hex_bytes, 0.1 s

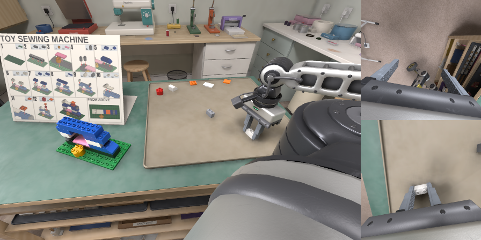R 234 381 364, 0 100 0, -43 0 90, 30. L -512 282 -250, 0 100 0, -5 0 100, 110. Base. Head -47 42. Camera 405, 0 67 74, 100 0 0

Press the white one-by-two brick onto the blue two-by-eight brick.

800800800800800800D05800800800800800800000800800800800800
